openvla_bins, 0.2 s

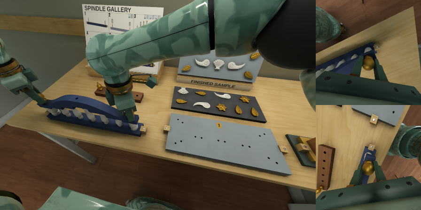R -99 31 403, 1 64 77, 35 72 -60, 30. L -467 -27 452, 0 65 76, -66 -57 49, 30. Base. Head 13 50. Camera 451, 0 -65 -76

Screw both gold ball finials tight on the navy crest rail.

127 128 128 128 129 129 58 128 128 128 128 128 128 56 128 128 128 128 128
